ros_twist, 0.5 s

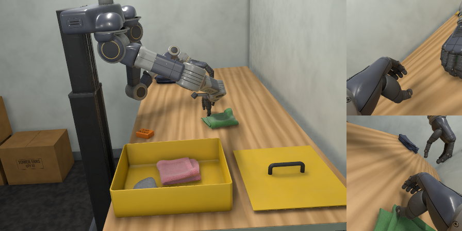R 436 157 25, -4 27 -96, -15 95 28, 49, tips 14 16 124, 21 79 126, 4 79 125, -13 80 122, -27 81 110. L 450 323 140, 33 -7 -94, -92 20 -34, 40, tips 14 -19 124, 21 -75 125, 4 -74 125, -13 -75 122, -28 -77 109. Base. Camera 325 -1381 639, -4 93 -38, 100 1 -8

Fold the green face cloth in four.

right_twist: {linear: {x: -0.025, y: -0.007, z: -0.001}, angular: {x: -0.01, y: -0.01, z: 0.11}}
right_gripper: {position: 0.052}
right_thumb: {thumb_x: 0.002, thumb_y: -0.003, thumb_z: 0.002}
right_index: {index_x: 0.000, index_y: 0.000, index_z: 0.000}
right_middle: {middle_x: 0.000, middle_y: 0.000, middle_z: 0.000}
right_ring: {ring_x: 0.000, ring_y: 0.000, ring_z: 0.000}
right_little: {little_x: 0.000, little_y: 0.000, little_z: 0.000}
left_twist: {linear: {x: 0.000, y: 0.000, z: 0.000}, angular: {x: 0.00, y: 0.00, z: 0.00}}
left_gripper: {position: 0.040}
left_thumb: {thumb_x: 0.000, thumb_y: 0.000, thumb_z: 0.000}
left_index: {index_x: 0.000, index_y: 0.000, index_z: 0.000}
left_middle: {middle_x: 0.000, middle_y: 0.000, middle_z: 0.000}
left_ring: {ring_x: 0.000, ring_y: 0.000, ring_z: 0.000}
left_little: {little_x: 0.000, little_y: 0.000, little_z: 0.000}
cmd_vel: {linear: {x: 0.000, y: 0.000}, angular: {z: 0.000}}
